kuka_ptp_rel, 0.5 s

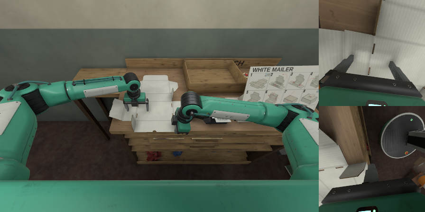R joints 64 38 -81 126 -110 88 -5, 414 -88 49, 0 13 -99, -100 -1 0, 0. L joints 77 33 -94 97 78 -81 65, 579 131 15, 0 0 -100, 1 -100 0, 109. Torso joints 654. Base. Head 0 50. Camera 129 0 590, 64 0 -77, 0 -100 0

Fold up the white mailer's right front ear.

R: PTP_REL {A1 3.11, A2 -0.32, A3 2.84, A4 -4.54, A5 4.76, A6 0.87, A7 -4.31}
L: PTP_REL {A1 -0.01, A2 -0.04, A3 0.00, A4 -0.10, A5 0.02, A6 0.01, A7 -0.06}
L: GRIP(109.6)
